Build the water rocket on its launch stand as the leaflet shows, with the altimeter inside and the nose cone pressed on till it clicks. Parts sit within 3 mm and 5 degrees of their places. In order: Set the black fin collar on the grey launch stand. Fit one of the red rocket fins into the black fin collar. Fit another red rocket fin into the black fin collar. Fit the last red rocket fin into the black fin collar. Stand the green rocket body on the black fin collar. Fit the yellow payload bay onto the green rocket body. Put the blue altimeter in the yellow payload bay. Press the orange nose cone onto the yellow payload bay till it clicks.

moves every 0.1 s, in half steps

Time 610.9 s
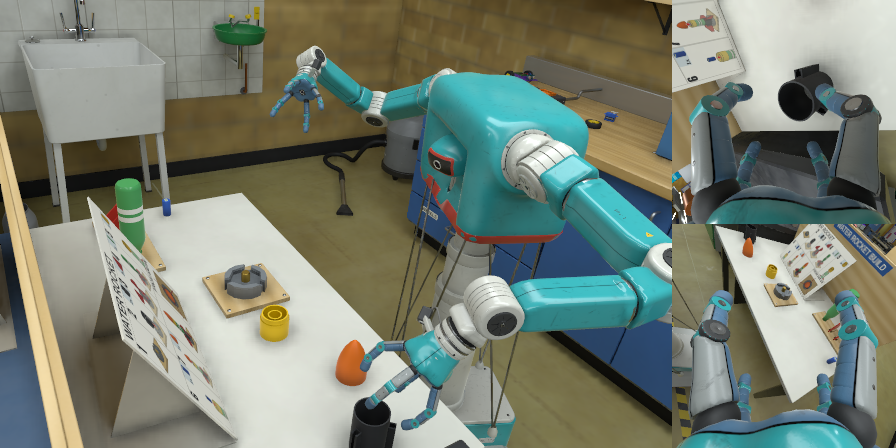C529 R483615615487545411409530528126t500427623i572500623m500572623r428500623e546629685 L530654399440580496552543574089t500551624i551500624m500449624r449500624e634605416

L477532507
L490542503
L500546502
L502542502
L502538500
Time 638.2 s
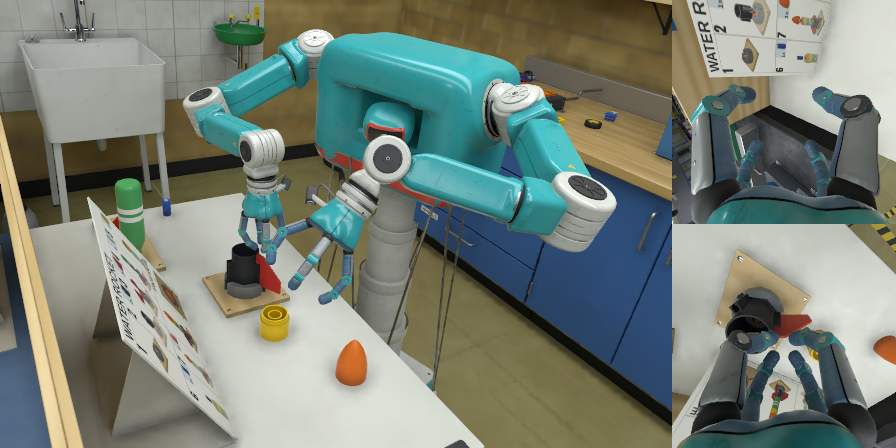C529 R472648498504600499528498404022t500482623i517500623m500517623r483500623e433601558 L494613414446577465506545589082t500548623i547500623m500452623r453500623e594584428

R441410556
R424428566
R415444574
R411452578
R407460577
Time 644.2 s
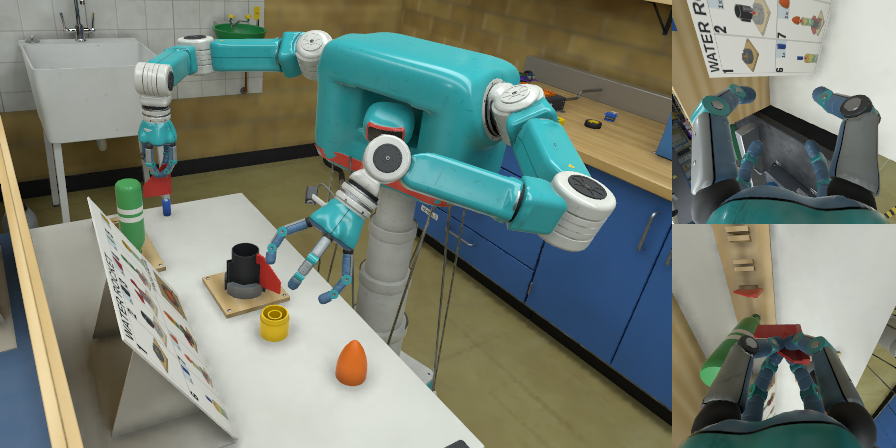C529 R412634539500600500596500473003t500491622i509500622m500507623r492500622e416582612 L494612414447577465506545589082t500548623i547500623m500452623r453500623e594584428

R611496441
R604498428500498498500
R592498415
R583500407500498500500
R574502400
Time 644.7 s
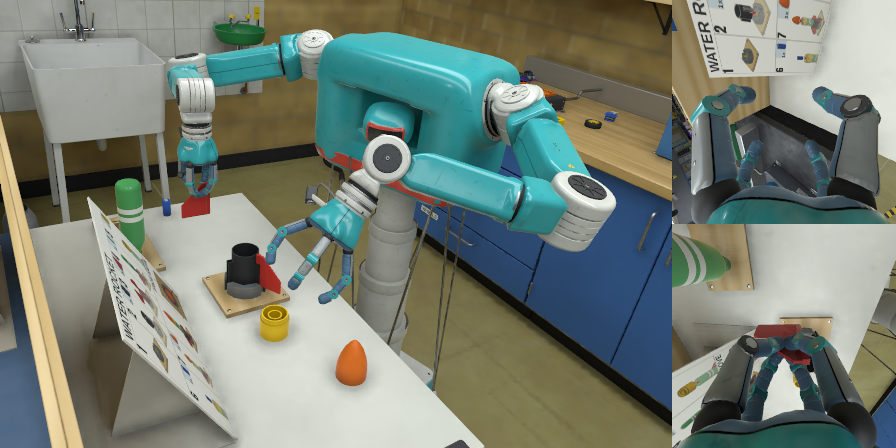C529 R437635517500600500597500475003t500491622i509500622m500507623r492500622e417588588 L494612414447577465506545589082t500548623i547500623m500452623r453500623e594584428

R567506394500498500500
R559516399
R549530415
R535538441
R517542474
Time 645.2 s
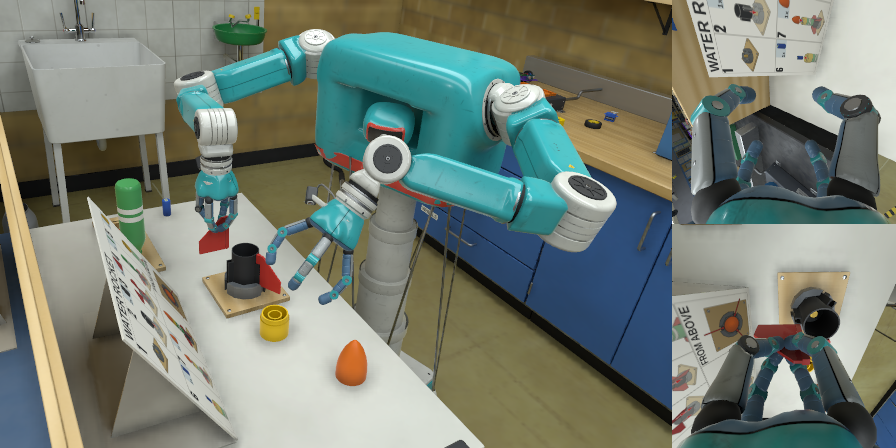C529 R450642494500600501597500475003t500491622i509500622m500507623r492500622e427593563 L494613414447577465506545589082t500548623i547500623m500452623r453500623e594584428

R505532493
R500514502
hold
hold
hold
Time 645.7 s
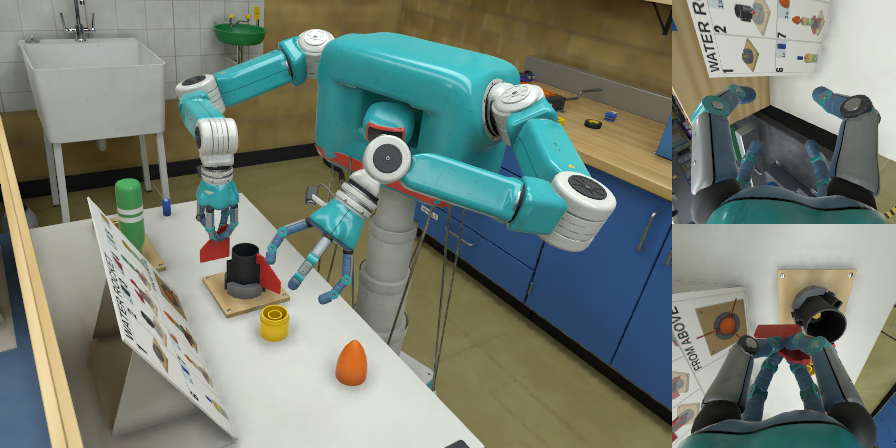C529 R450646494500600500597500475003t500491622i509500622m500507623r492500622e428595562 L494612414447577465506545589082t500548623i547500623m500452623r453500623e594584428

R500498502
hold
hold
hold
R502498502
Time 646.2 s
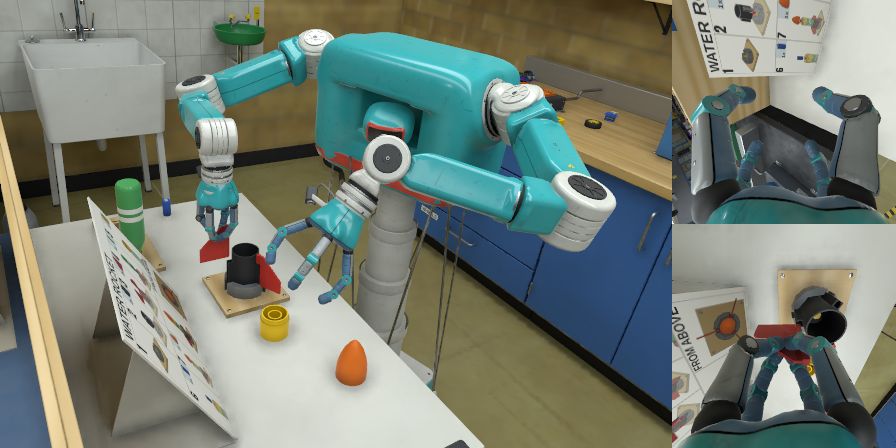C529 R450646494500600500597500475003t500491622i509500622m500507623r492500622e428595562 L494613414447577465506545589082t500548623i547500623m500452623r453500623e594584428

R506502503
R509506505500500498500
R509506505e498500502
R504504503500502498500
R502502502
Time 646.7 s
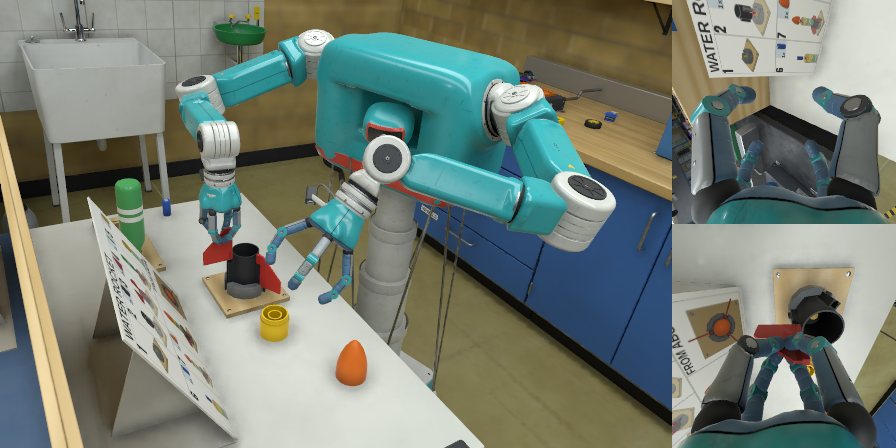C529 R451648495502600500597499475003t500491622i509500622m500507623r492500622e428596563 L494613414447577465507545589082t500548623i547500623m500452623r453500623e594584428

R500504500
R500508500
R502510502
R502508502
hold
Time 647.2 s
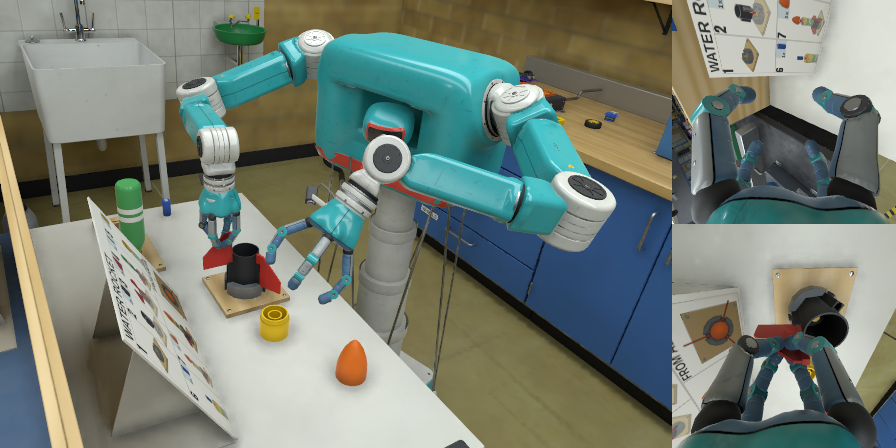C529 R451650495502600500597499474003t500491622i509500622m500507623r492500622e428597563 L494612414447577465507545589082t500548623i547500623m500452623r453500623e594584428

hold
R502500502
R500514502
R500530502
R500538502
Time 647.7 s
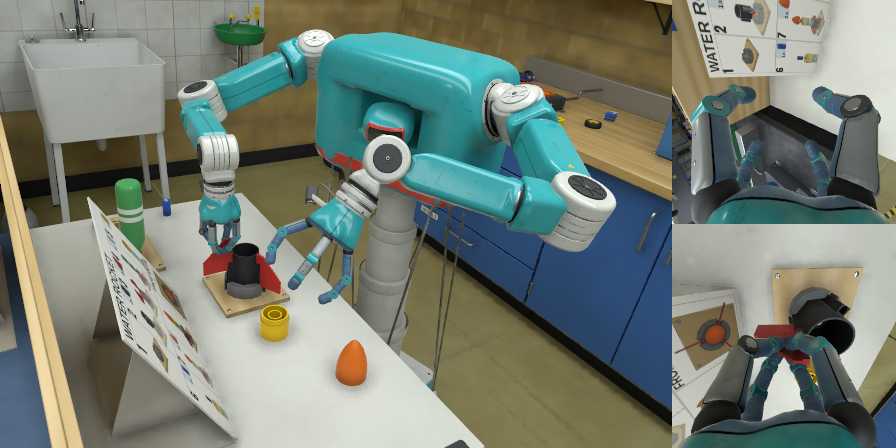C529 R451655495502600500597498474003t500491622i509500622m500507623r492500622e429599563 L494612414447577465506545589082t500548623i547500623m500452623r453500623e594584428

R500538502
R500534502
R500530500
R502516500
R502504502
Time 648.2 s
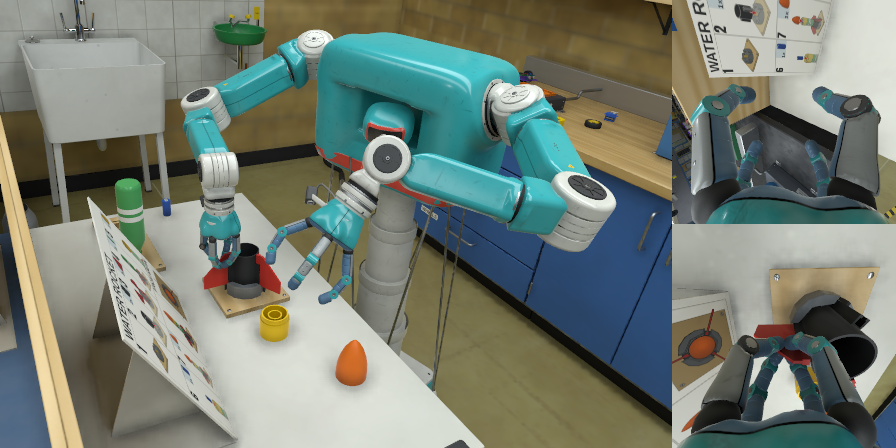C529 R452663495502600500597498474003t500491622i509500622m500507623r492500622e431603563 L494613414447577465507545589082t500548623i547500623m500452623r453500623e594584428

hold
hold
R500500502t500507497i489500494m500488493r511500494
Rt500501500i499500500m500499500r501500500
Rt500499500i501500500m500501500r499500500
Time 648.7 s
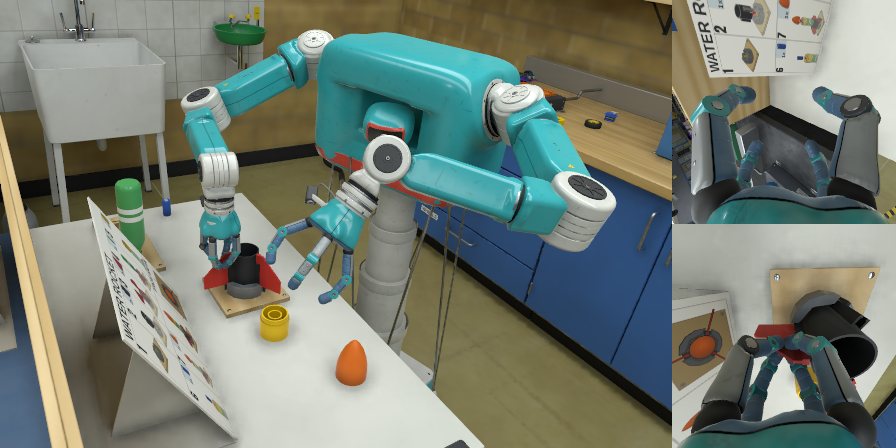C529 R451663495502600500597498474005t500490623i510500623m500509623r491500623e431603563 L494612414446577465506545589082t500548623i547500623m500452623r453500623e594584428

R500494502t500497500i503500500m500502500r498500500
R502466502t500496499i504500499m500503499r497500499
R499432506t500493500i507500500m500509500r492500500
R484414530t500492500i507500500m500510499r490500500
R464412561t500496501i505500501m500508500r493500501
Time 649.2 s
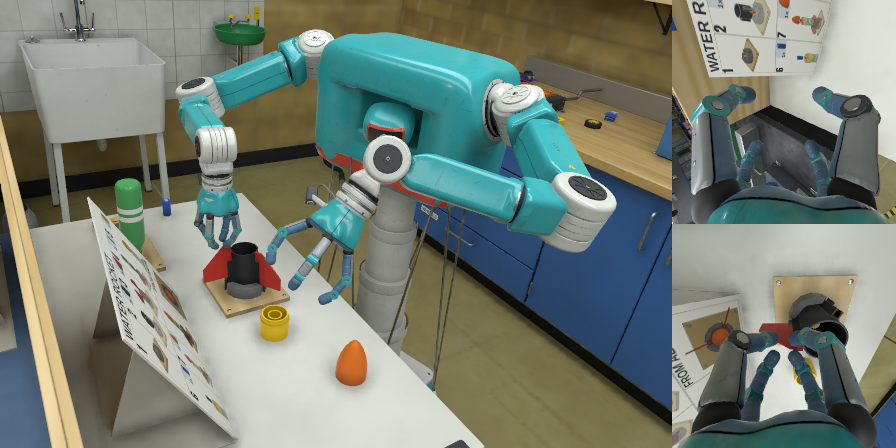C529 R449649499501600500597499474022t500482622i517500622m500517623r483500623e427598566 L494613413446577465506545589082t500548623i547500623m500452623r453500623e594584428

R449426585
R442444596m500501501
R436448597m500499500
R429446590m500499500
R421440577500498500500m500499500
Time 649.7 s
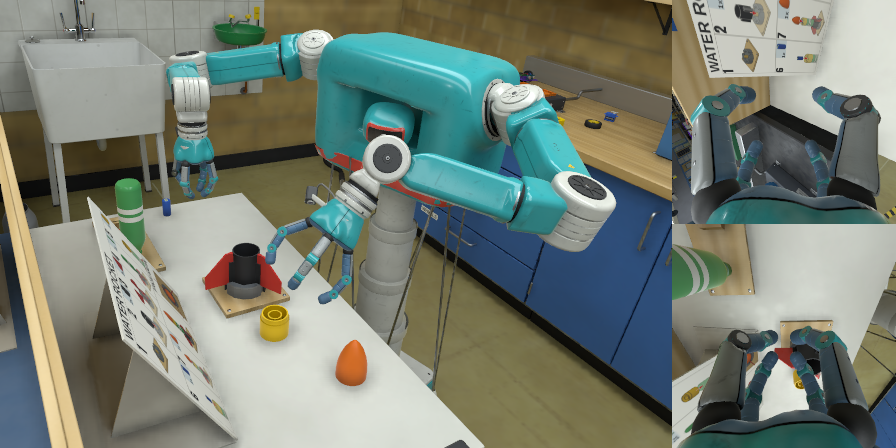C529 R431633524501600500597499475024t500482623i519500623m500519623r481500623e417588592 L494612414446577465507545589082t500548623i547500623m500452623r453500623e594584428

R416432565
R412426552
R406422540
R401426529
R400444523500500502500
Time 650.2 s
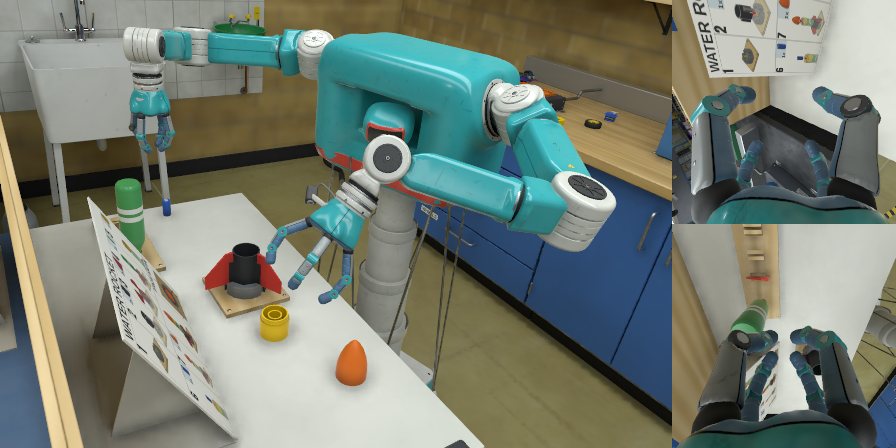C529 R405614535502600500597498475024t500482623i519500623m500519623r481500623e415575605 L494612414446577465506545589082t500548623i547500623m500452623r453500623e594584428

R408500518
R421560516
R447600511e502536502
R469616506e504544501
R484616504e506550499
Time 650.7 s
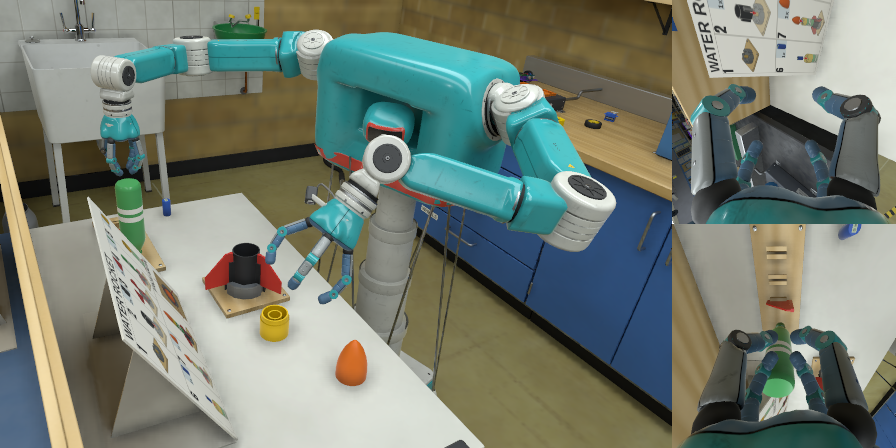C529 R389636538501600500597499475024t500482623i519500623m500519623r481500623e415581605 L494613414447577465507545589082t500548623i547500623m500452623r453500623e594584428

R494610503500500502500
R498586502
R500558500
R500530502
R502508502
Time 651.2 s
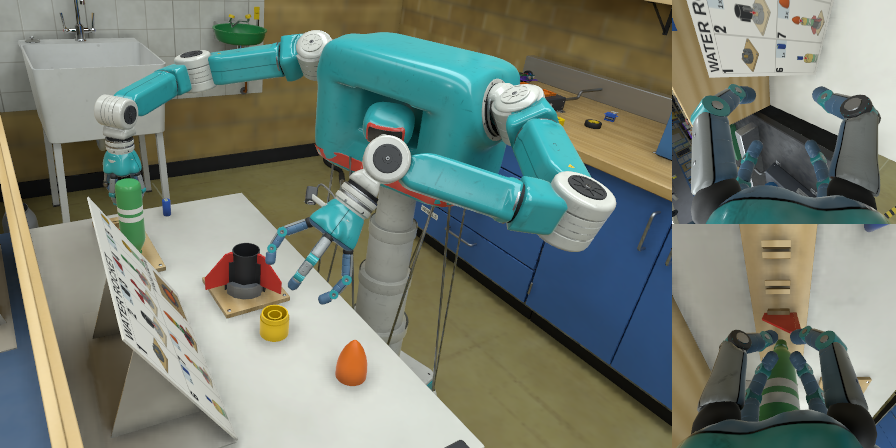C529 R388654539501600500597499475024t500482623i519500623m500519623r481500623e417590604 L494613414447577465507545589082t500548623i547500623m500452623r453500623e594584428

R500498502500500502500
hold
hold
R502516500t500497500i503500500m500502500r498500500
R502536500500502500500
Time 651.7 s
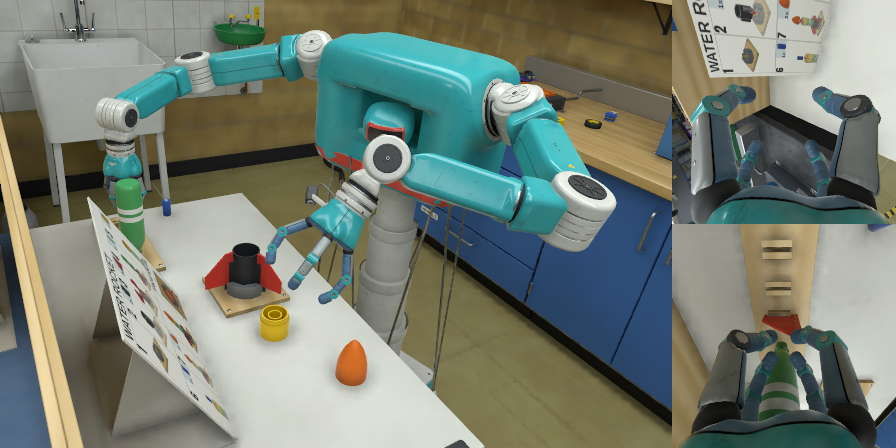C529 R388656539500600501597500475026t500480623i520500623m500519623r480500623e417591603 L494612414446577465506545589082t500548623i547500623m500452623r453500623e594584428

R502546500i502500500m500502500
R502546500
R502542502
R502532502
R500516500
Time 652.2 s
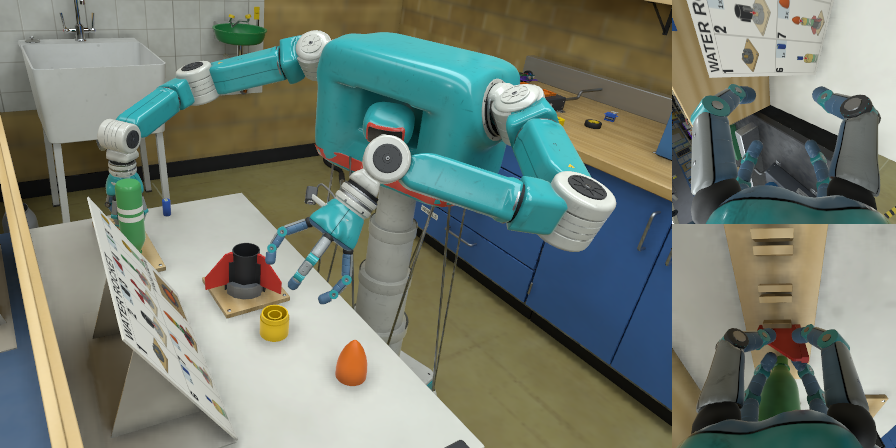C529 R388668538500600501597500475029t500479623i521500623m500521623r479500623e419597601 L494612414447577465507545589082t500548623i547500623m500452623r453500623e594584428

R502504500
hold
hold
hold
Rt500505500i495500500m500495500r505500500
hold
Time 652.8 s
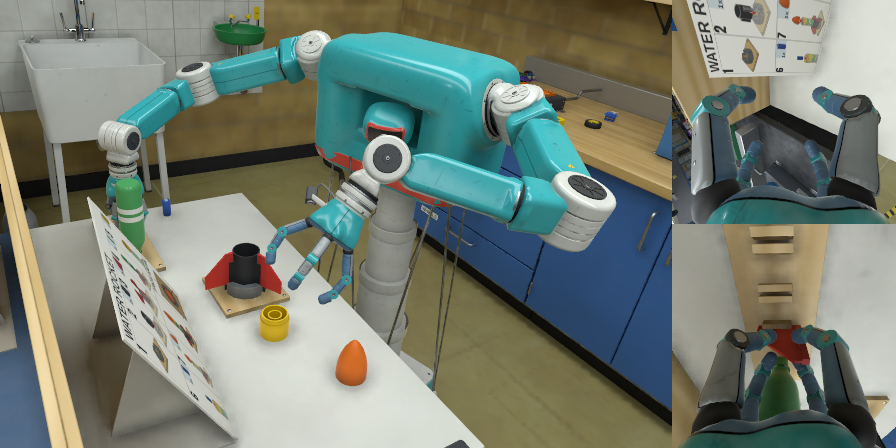C529 R388668538500600500597500475025t500481623i519500623m500519623r481500623e419597601 L494613414447577465507545589082t500548623i547500623m500452623r453500623e594584428

Rt500505500i495500500m500495500r506500500
Rt500505500i495500500m500495500r506500500
R500498502t500505500i495500500m500495500r506500500
Rt500505500i495500500m500495500r506500500
Rt500505500i495500500m500495500r506500500
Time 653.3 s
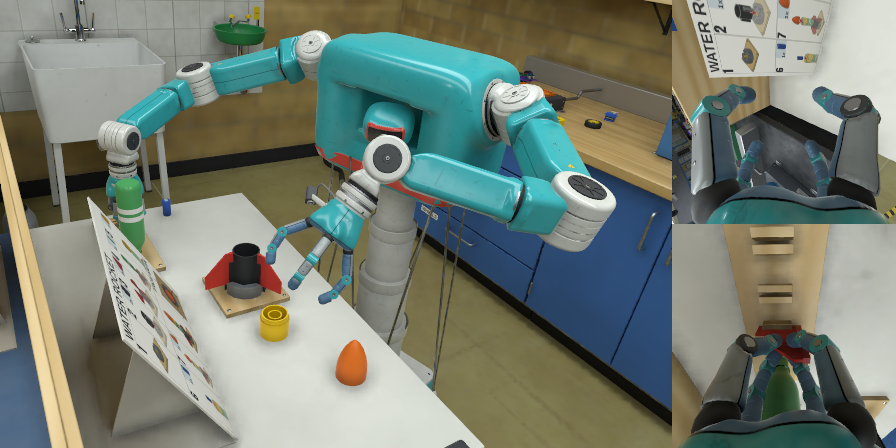C529 R388668538500600500597500475010t500489623i512500623m500512623r489500624e419597601 L494612414447577465507545589082t500548623i547500623m500452623r453500623e594584428

Rt500505500i495500500m500494500r506500500
Rt500500499i494500500m500494500r501500499
Rt500504498i494500497m500495497r507500496
Rt500511494i486500491m500486491r516500490
Rt500517490i478500484m500479484r524500484
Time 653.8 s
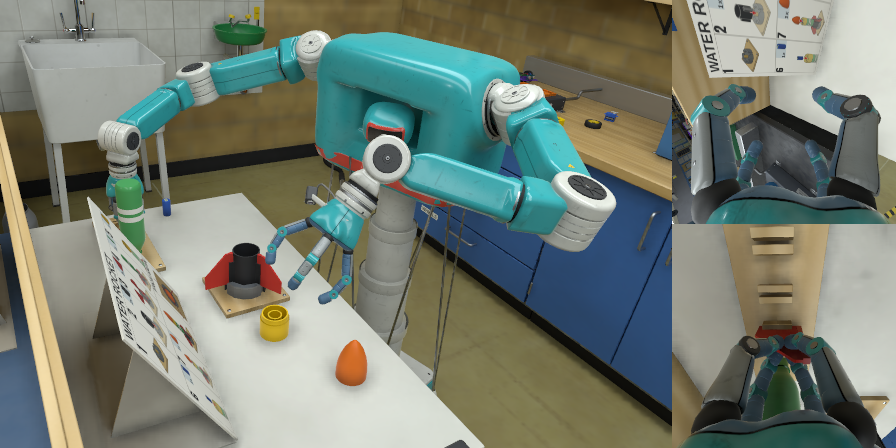C529 R388668538500600501597500475004t500491623i509500623m500509623r491500623e419597601 L494613414447577465507545589082t500548623i547500623m500452623r453500623e594584428

R502480502t500517489i477500483m500477483r525500482
R502452502i478500484m500478484r524500483
R502420500498502500500m500478485
R504394501500504500500t500515490i478500485
R510380501500520500500r524500484
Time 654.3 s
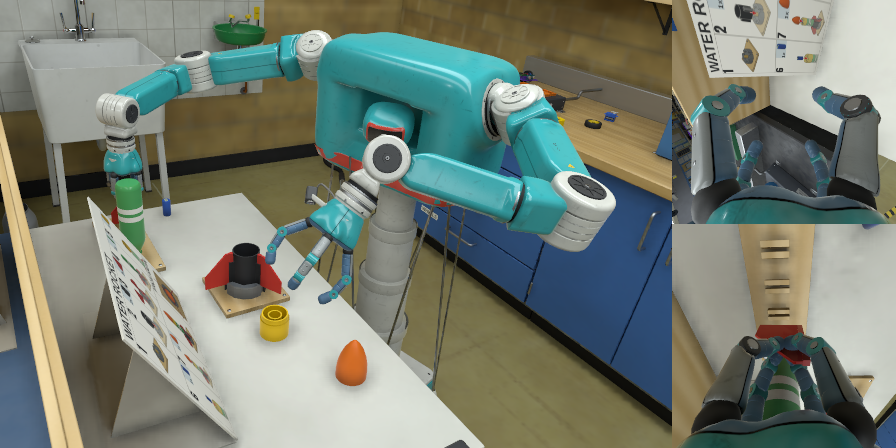C529 R389649538500600500596500471003t500492622i508500622m500508622r492500623e417590604 L494612414447577465507545589082t500548623i547500623m500452623r453500623e594584428

R516380500500544498500e489442509
R526384499500564498500e493448511
R542388499500576498500e495454507
R566416495500582498500e499474510
R590462494500586498500e501496506
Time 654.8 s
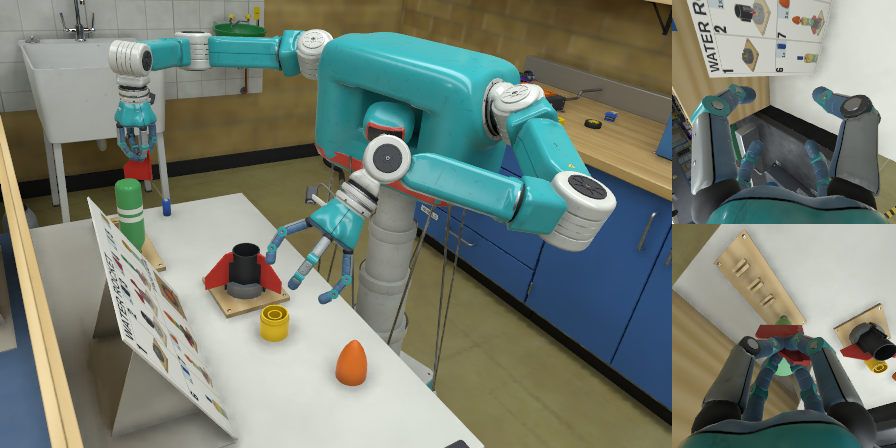C529 R401623537500600500558500419003t500492622i508500622m500508622r492500623e415578607 L494612414446577465506545589082t500548623i547500623m500452623r453500623e594584428

R606506490500590498500e501510506
R607534486500592498500e501526494
R607542482500592498500
R608540476500590498500
R609532470500588498500
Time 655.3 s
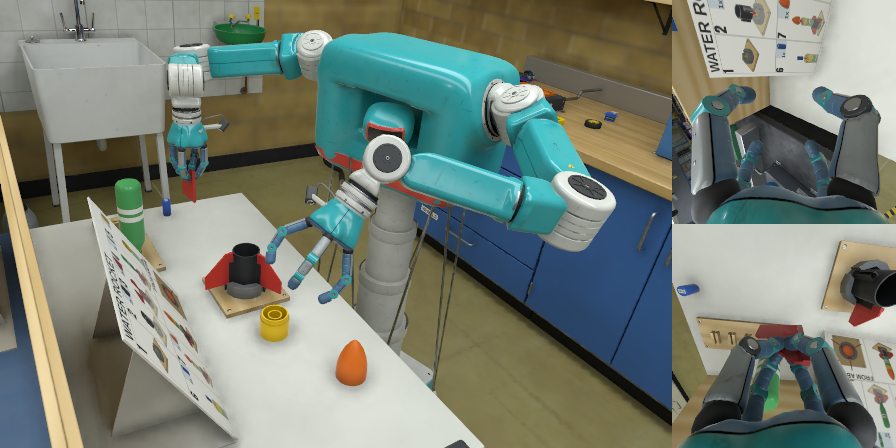C529 R430632532500600500478500402003t500492622i508500622m500508622r492500623e416585603 L494612414446577465506545589082t500548623i547500623m500452623r453500623e594584428

R612524463498584498500
R611518457498572498500
R611512453500560498500e515516411
R599518455500540498500e517508417
R584530461
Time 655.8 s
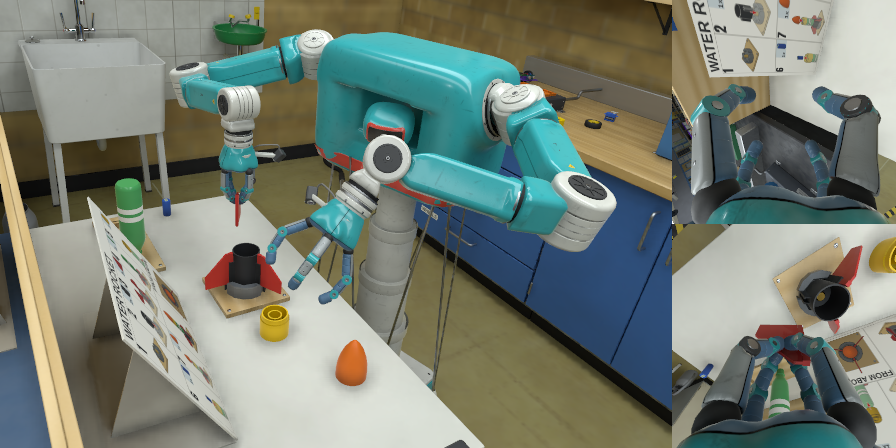C529 R459638520500600500432500427003t500492622i508500622m500508622r492500623e420593582 L494612413447577465506545589082t500548623i547500623m500452623r453500623e594584428

R555538475500504500500
R525540491500502500500
R508530499
R500512502
hold
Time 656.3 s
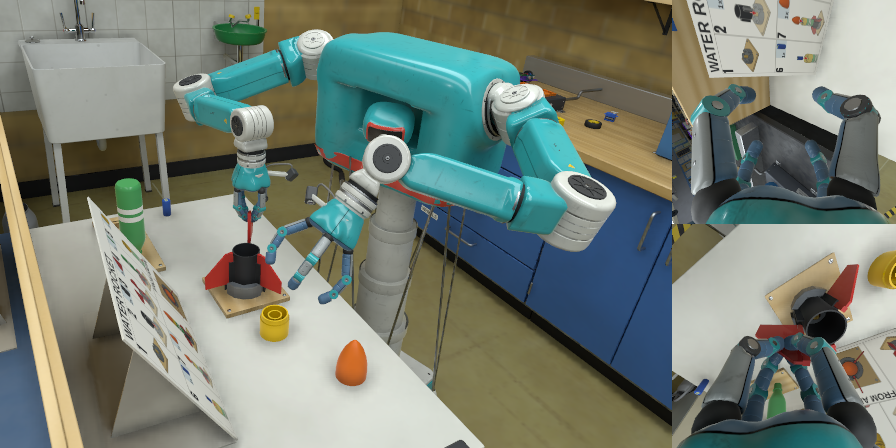C529 R464646518500600500431500428003t500492622i508500622m500508622r492500623e423599577 L494613414447577465507545589082t500548623i547500623m500452623r453500623e594584428

R500498502
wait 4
R500498498502500500500
R499502494504502499500
R501504492506504499500
R501504492508504499500
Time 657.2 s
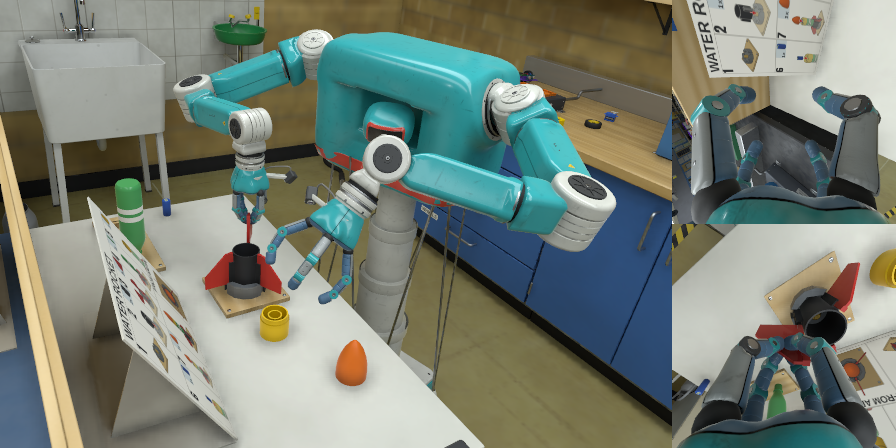C529 R464647516501600502430502429003t500492622i508500622m500508622r492500623e424599575 L494612414447577465506545589082t500548623i547500623m500452623r453500623e594584428

R499502494506502499500
R500502498
R500504502
R502508502
R502508502i478499485m499478485r524499484
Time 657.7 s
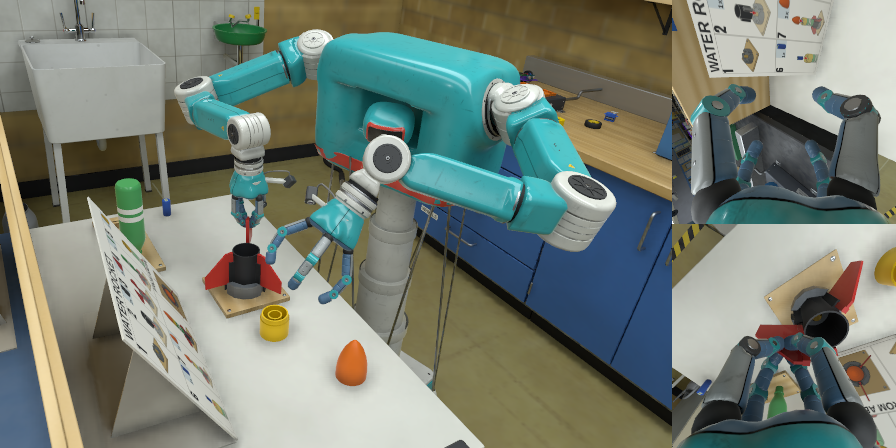C529 R463649516501600505429505430003t500492622i508500622m500508622r492500623e425600574 L494612414447577465506545589082t500548623i547500623m500452623r453500623e594584428

R500508502i478499485m499478485r524499484
R500504502i478499485m499478485r524499484
Ri478499485m499478485r524499484
Ri478499485m499478485r524499484
Ri478499485m499478485r524499484
R502500500i478499484m499478484r524499483
R500514500i478499484m499478484r524499483
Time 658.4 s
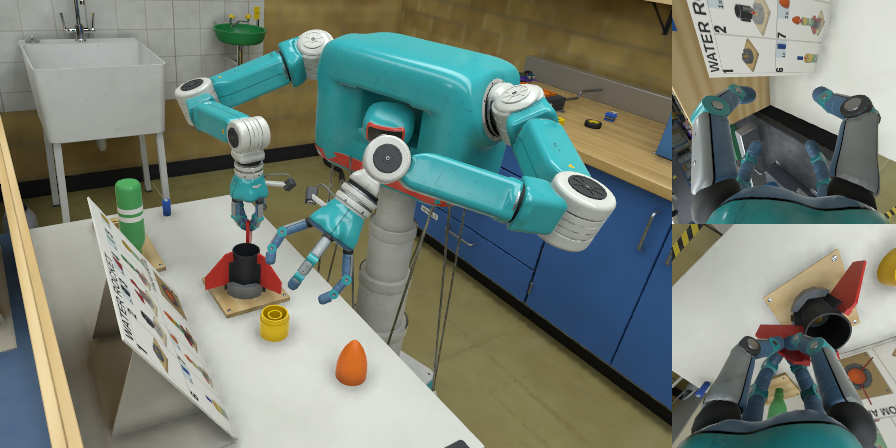C529 R463650516501600505429505430003t500492622i508500622m500508622r492500623e425601574 L494612414447577465507545589082t500548623i547500623m500452623r453500623e594584428

R500528502i478498485m499478485r524498484
R500536502i478498485m499478485r524498484
R500538502i478498484m499478484r524498483
R502536500i478498484m499478484r524498483
R502532500i478498484m499478484r524498483
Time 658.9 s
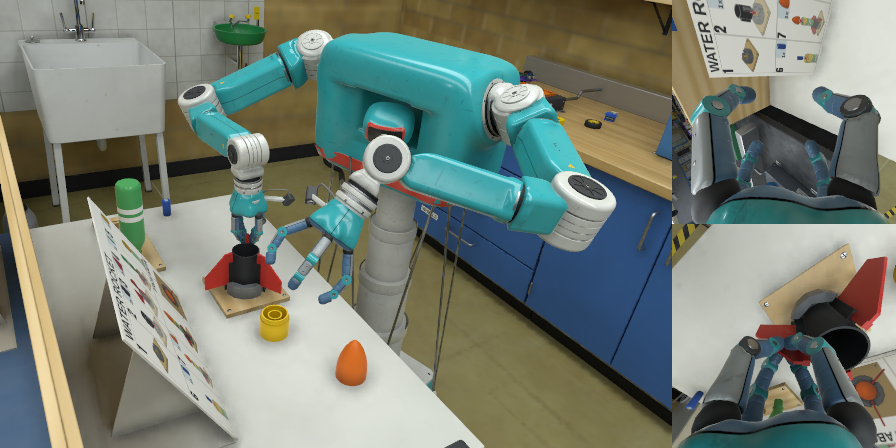C529 R463660516501600505429505430003t500492622i508500622m500508622r492500623e427605575 L494612414447577465507545589082t500548623i547500623m500452623r453500623e594584428

R500518502i478498485m499478485r524498484
R500504502i478498485m498478485r524498484
Ri478498485m498478485r524498484
Ri478498484m498478484r524498483
Rt500512492i482499488m499482488r520498487
R500500502t500505497i493499496m499493496r508499496
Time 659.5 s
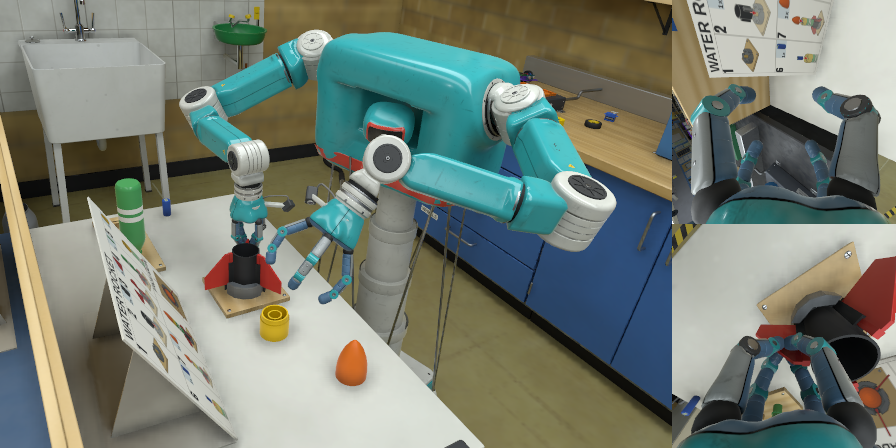C529 R463663516502600505429505430003t500492622i509500622m500508622r492500623e427607575 L494612414447577465506545589082t500548623i547500623m500452623r453500623e594584428

R500502502t500499500i501500500m500501500r499500500
R500500500t500498500i502500500m500502500r498500500
R500494500t500497500i503500500m500503500r497500500
R502470500t500496500i504500500m500504500r496500500
R498440502500502502500t500492500i509500500m500508500r491500499
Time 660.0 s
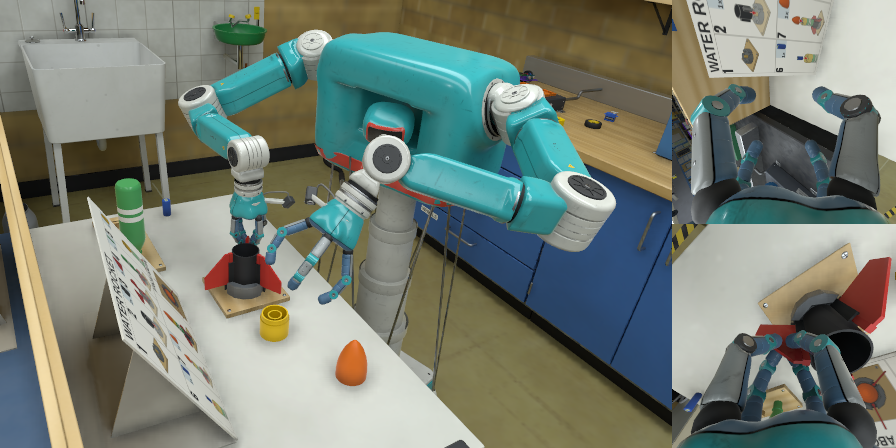C529 R463659516501600505429504430012t500487623i513500623m500512623r488500624e427606575 L494613414447577465507545589082t500548623i547500623m500452623r453500623e594584428

R475418507495512507500t500493500m500508500
R446410515488524514500t500496500i505500500m500505500
R418420523479538521500r498500500
R402438525471550526500
R396448524463558527500
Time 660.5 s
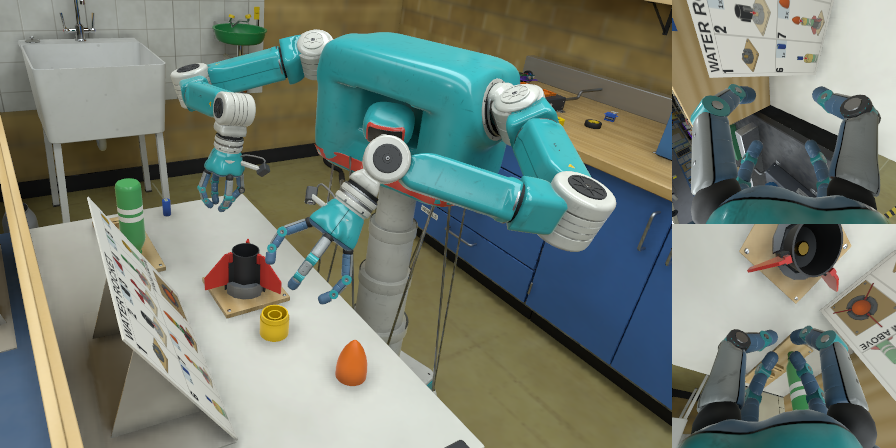C529 R443639520483598489411480458024t500481623i519500623m500518623r481500623e419595586 L494612414446577465507545589082t500548623i547500623m500452623r453500623e594584428

R392450524457560526500e481470589
R392448522452558522500
R394446520452552518500
R399448515459542513500
R405450514469530510500
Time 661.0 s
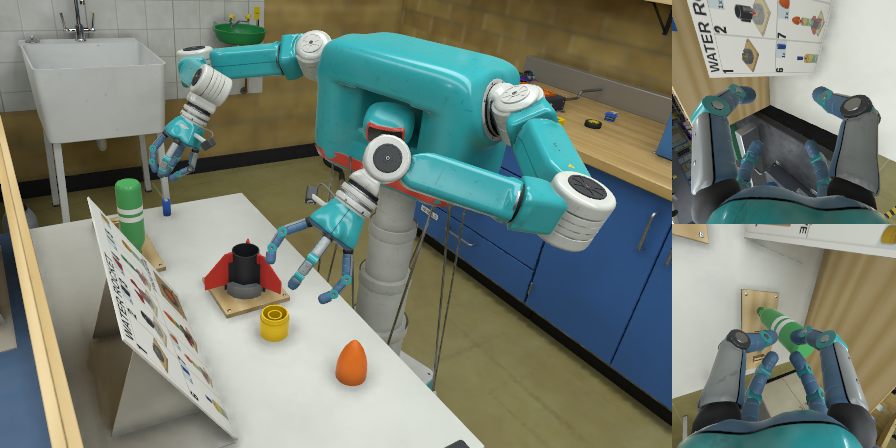C529 R414625524456583467410459516024t500481623i519500623m500518623r481500623e417588609 L494612414446577465507545589082t500548623i547500623m500452623r453500623e594584428

R425460510482516504500
R446470507
R472482506
R490492503
R500498500498500502500
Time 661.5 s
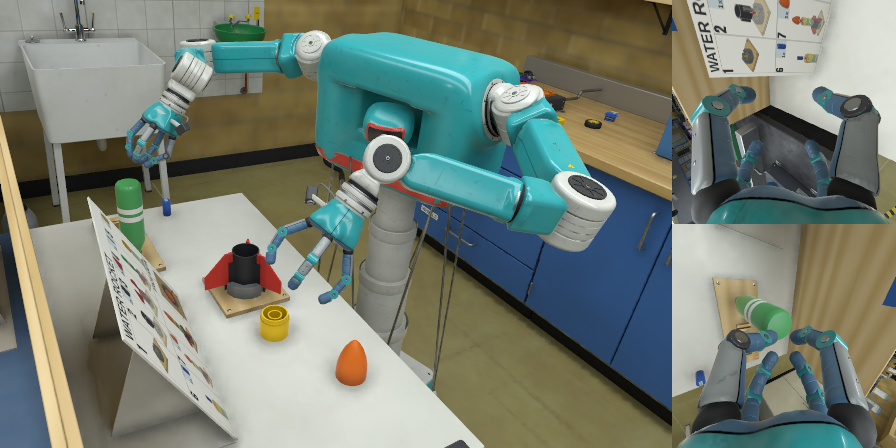C529 R403620525453581465412459522024t500481623i519500623m500518623r481500623e417584615 L494612414447577465506545589082t500548623i547500623m500452623r453500623e594584428

hold
R502498502500500500500
hold
hold
hold
R496500497t500492500i508500500m500509500r491500500
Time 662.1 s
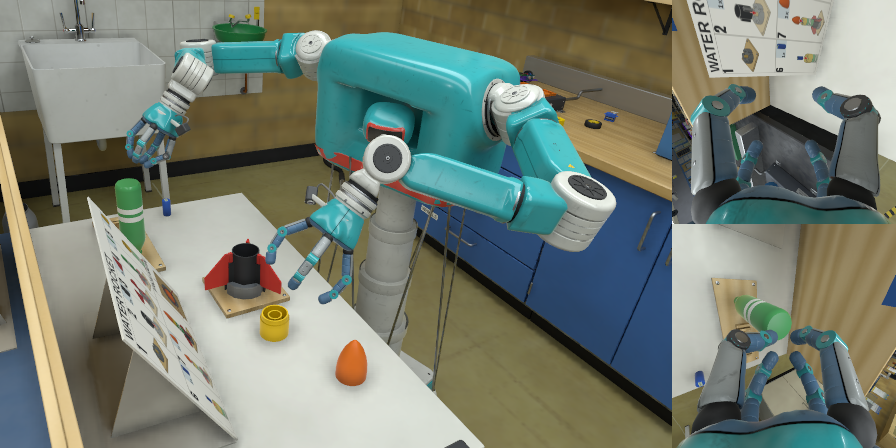C529 R403620525453581464412458522024t500481623i519500623m500519623r481500623e417584615 L494612414447577465506545589082t500548623i547500623m500452623r453500623e594584428

R489502493t500483500i517500500m500517500r483500500
R487504494t500476500i524500500m500524500r476500500
R485504494t500477500i524500500m500524500r476500500
R485504494i517500500
R485504494r491500500
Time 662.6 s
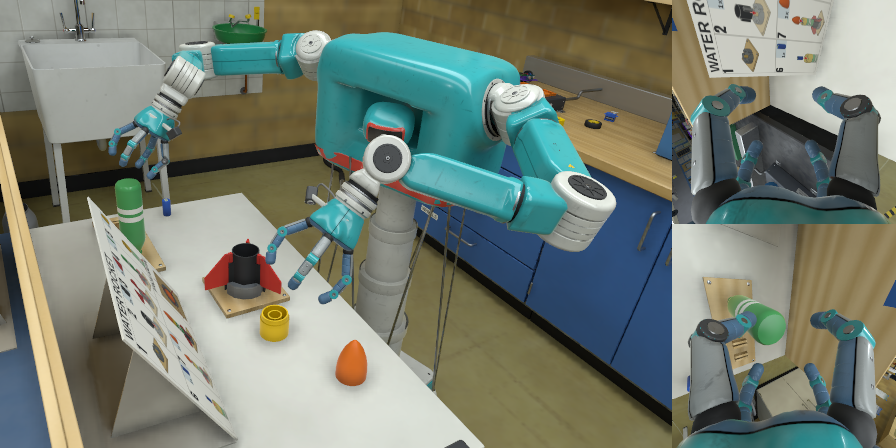C529 R399622523453581464412458522081t500452623i547500623m500546623r453500623e417586613 L494612414447577465506545589082t500548623i547500623m500452623r453500623e594584428

R489508495m500504500
R494512497
R496516499
R498520500e500502502
R500530500e502510502
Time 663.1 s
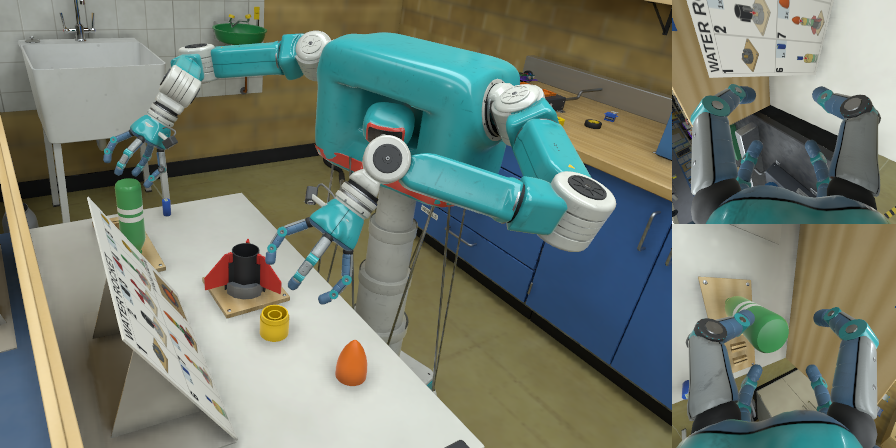C529 R397627522453581464412458522084t500451623i549500623m500549623r452500623e417587613 L494613414447577465507545589082t500548623i547500623m500452623r453500623e594584428

R500538500e504520499
R502548502
R502550502
R502544502
R500538502
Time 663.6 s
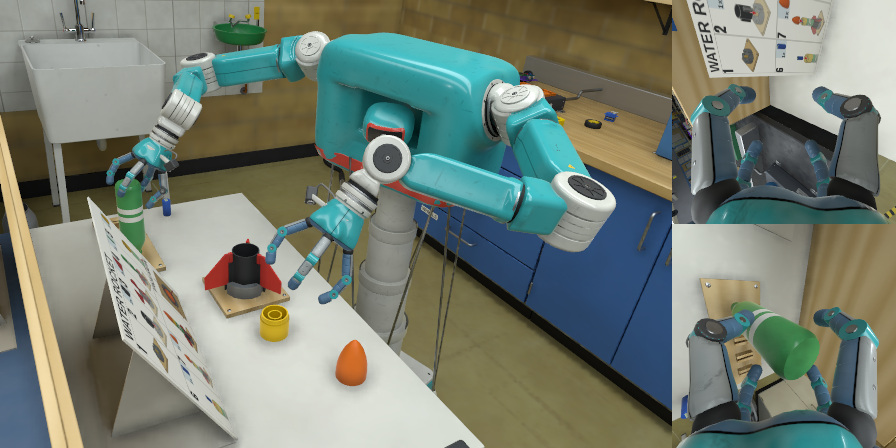C529 R397640522453581464412458522084t500451623i549500623m500549623r452500623e419594613 L494612414447577465507545589082t500548623i547500623m500452623r453500623e594584428

R500520502
hold
R502496500
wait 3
Rt500505500i495500500m500495500r505500500
hold
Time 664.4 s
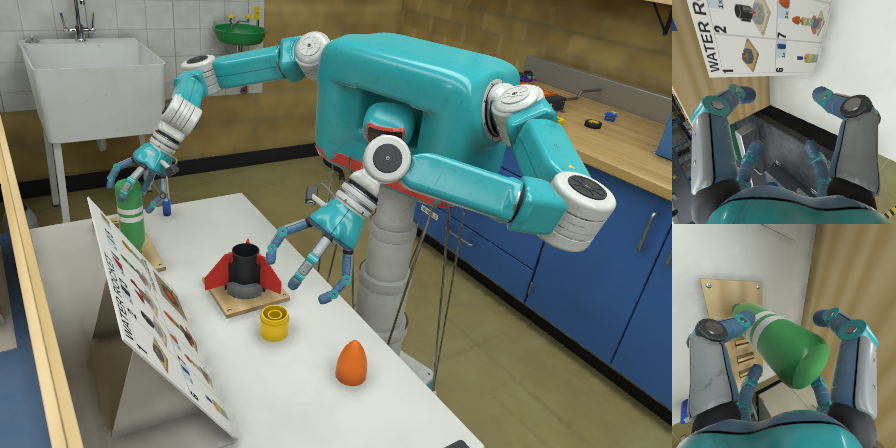C529 R397642522453581464412458522080t500453623i547500623m500547623r453500623e419595613 L494612414447577465506545589082t500548623i547500623m500452623r453500623e594584428

Rt500505500i495500500m500495500r505500500
Rt500505500i495500500m500495500r505500500
Rt500505500i495500500m500495500r505500500
Rt500505500i495500500m500495500r505500500
Rt500505500i495500500m500495500r505500500
Rt500505500i495500500m500495500r505500500
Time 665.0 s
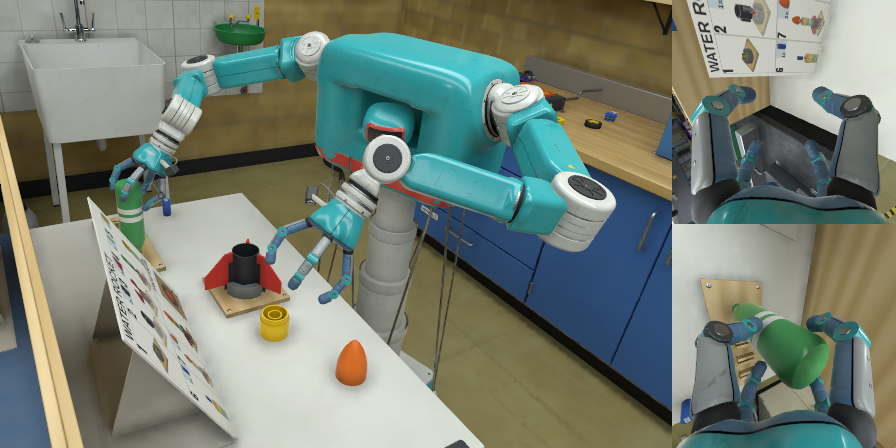C529 R397642522453581464412458522064t500462623i539500623m500539623r461500623e419595613 L494612414447577465506545589082t500548623i547500623m500452623r453500623e594584428

Rt500505500i495500500m500495500r505500500
Rt500505500i495500500m500495500r505500500
Rt500500501i495500500m500499500r505500500
Rt500502499i496500499m500496499r504500499
Rt500508497i489500497m500488497r511500497
Rt500514495i481500494m500480494r519500494
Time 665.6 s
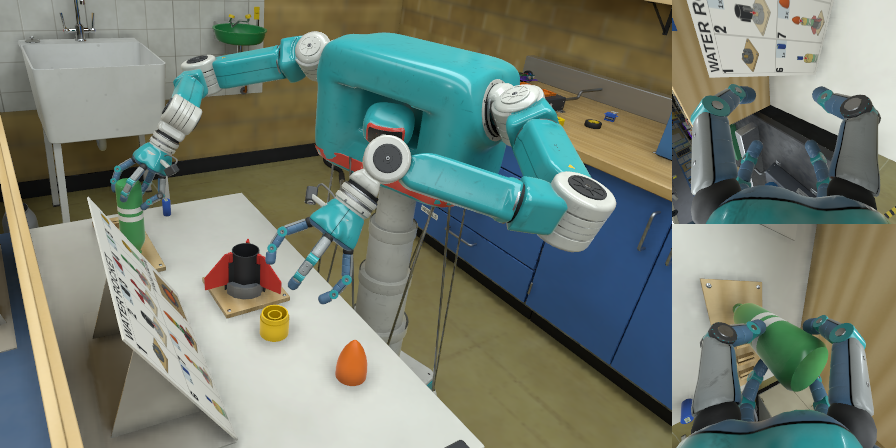C529 R397642522453581464412459522056t500466623i535500623m500535623r466500623e419595613 L494612414447577465507545589082t500548623i547500623m500452623r453500623e594584428

R500480502t500515495i480500493m500479493r521500493
R502446502t500514496i480500494m500480494
R525426493500492500500i481500494
R566430481500480500500e492470487
R599446471500466500500e493480481
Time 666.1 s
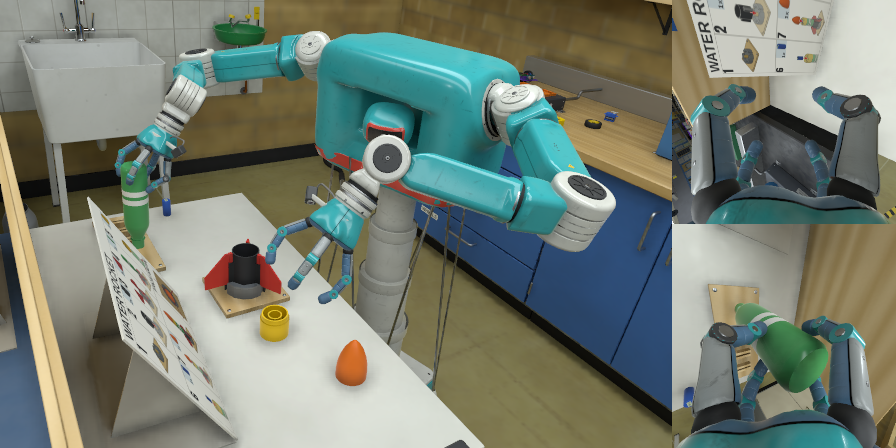C529 R404630520456581461410459516054t500467622i534500622m500534623r467500623e417590612 L494612414447577465507545589082t500548623i547500623m500452623r453500623e594584428

R615466467500454500500e495490478
R621472466502446500500
R621468466502442500500
R619460468502440500500
R615450471502440500500
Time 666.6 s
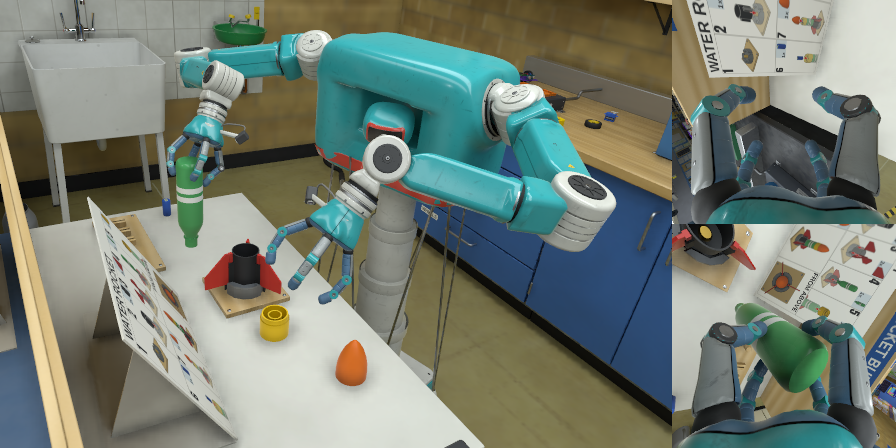C529 R436621510480582446414459470054t500467622i534500622m500534623r467500623e416587603 L494613414447577465506545589082t500548623i547500623m500452623r453500623e594584428

R613446471500442500500
R611450471500448500500
R592472476502460500500
R560508484502474500500
R531534492500488498500
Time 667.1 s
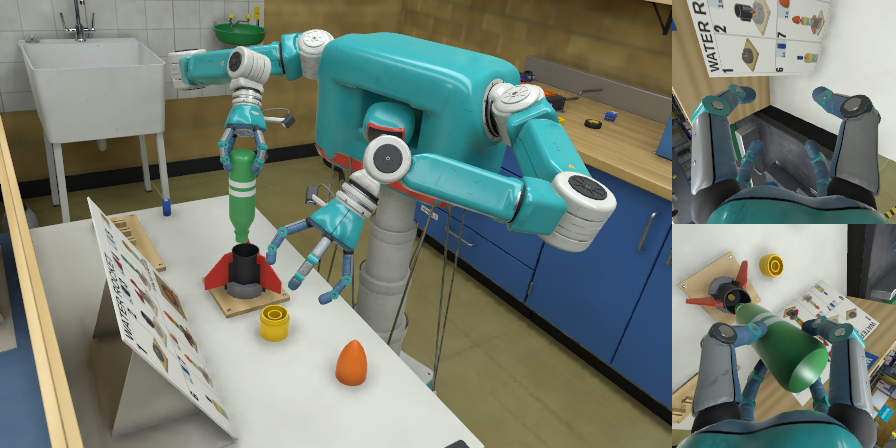C529 R462613503504582443434459437054t500467622i534500622m500534623r467500623e417586588 L494613413446577465506545589082t500548623i547500623m500452623r453500623e594584428

R512544498
R502534502
hold
R500500502500498500500
hold
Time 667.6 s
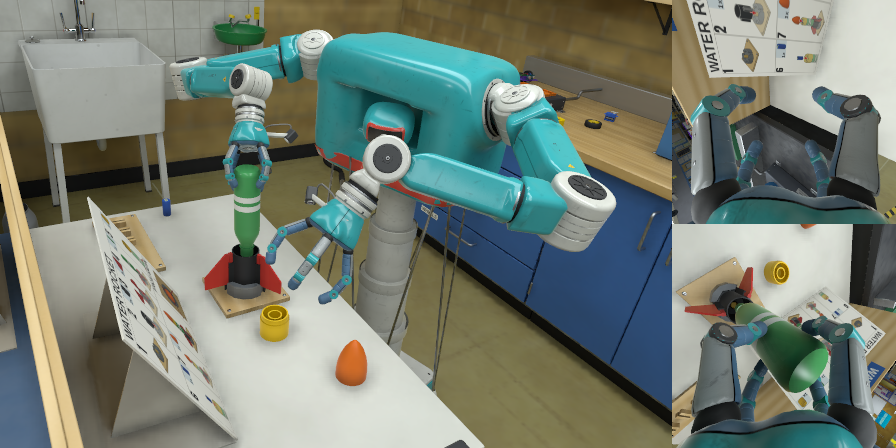C529 R464620503506582443435460436054t500467622i534500622m500534623r467500623e418591589 L494612414447577465507545589082t500548623i547500623m500452623r453500623e594584428

hold
hold
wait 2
R502508500500502502500
R502520500502502502500
R500526500502500502500
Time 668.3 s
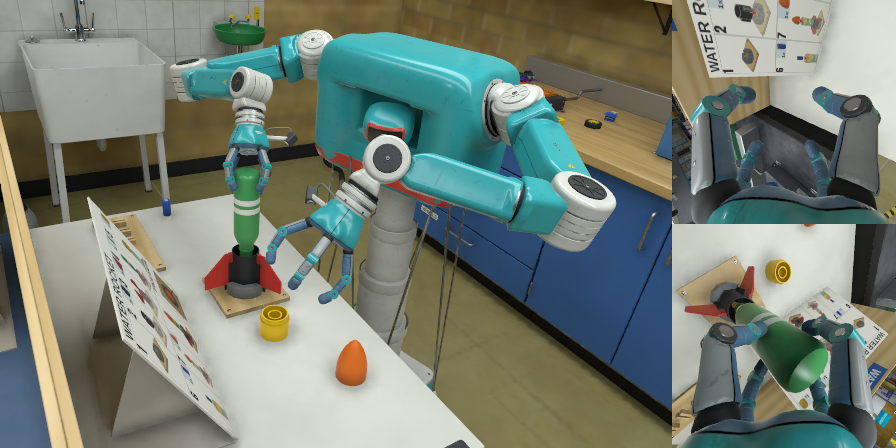C529 R464622503505583444435460436054t500467622i534500622m500534623r467500623e418592588 L494612414447577465506545589082t500548623i547500623m500452623r453500623e594584428

R500526500502500502500e502508500
R500526500
R500524500
R502524500
R502524502
